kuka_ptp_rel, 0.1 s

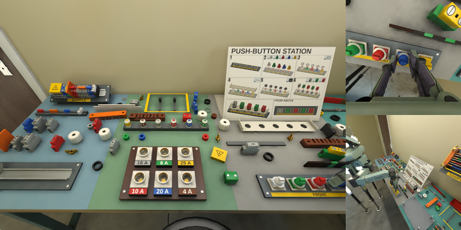R joints 95 102 -82 100 -77 96 -27, 592 -346 45, 0 0 -100, 56 -83 0, 30. Torso joints 569. Base. Camera 232 31 484, 67 27 -69, 38 -93 0

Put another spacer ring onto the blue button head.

GRIP(45.4)
